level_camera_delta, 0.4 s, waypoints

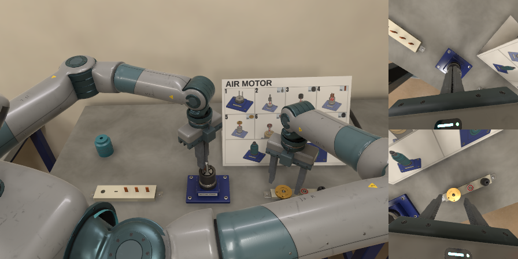R 232 744 598, 0 100 0, 82 0 -57, 70. L -15 691 647, 0 100 0, 74 0 68, 2. Base. Camera 1654, -4 65 76, 100 6 0

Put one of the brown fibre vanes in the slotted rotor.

R500500500500500500500 L500500500500500500511 B500500500
